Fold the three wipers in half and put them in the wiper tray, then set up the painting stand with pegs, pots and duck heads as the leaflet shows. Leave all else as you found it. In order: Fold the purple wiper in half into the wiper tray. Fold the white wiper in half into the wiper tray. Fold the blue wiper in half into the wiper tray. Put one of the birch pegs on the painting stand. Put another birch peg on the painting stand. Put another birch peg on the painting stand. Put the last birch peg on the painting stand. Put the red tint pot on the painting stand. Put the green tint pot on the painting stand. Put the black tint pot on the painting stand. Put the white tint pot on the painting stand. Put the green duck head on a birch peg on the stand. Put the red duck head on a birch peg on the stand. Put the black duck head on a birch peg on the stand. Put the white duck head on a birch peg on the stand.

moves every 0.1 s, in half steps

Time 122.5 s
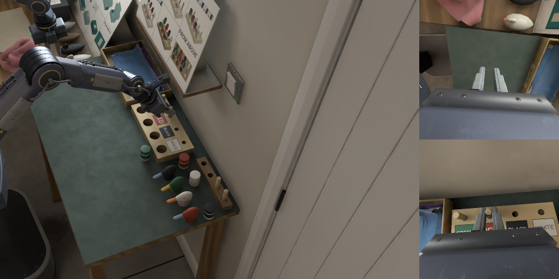C550 R505831548558577526542499409012e418742495 L401814589508600504590491543018e327719579

hold
R504506498
hold
R504506496
R503506494
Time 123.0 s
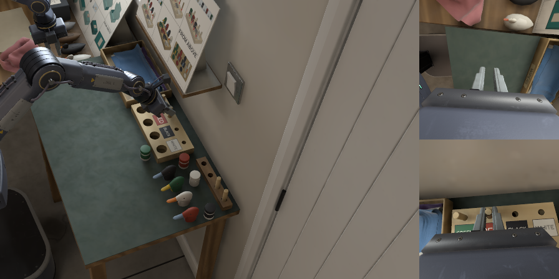C550 R505831548558577527542500409012e418742495 L401814590508600504590491543018e327719579

hold
R500506496
R501506494
R499506494
R496506496
R496506498
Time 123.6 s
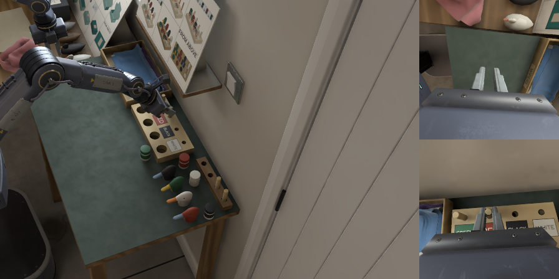C550 R505831548558576528542500409012e418741495 L401814590508600504590491543018e327719579

hold
R496508500
hold
R498508502
hold
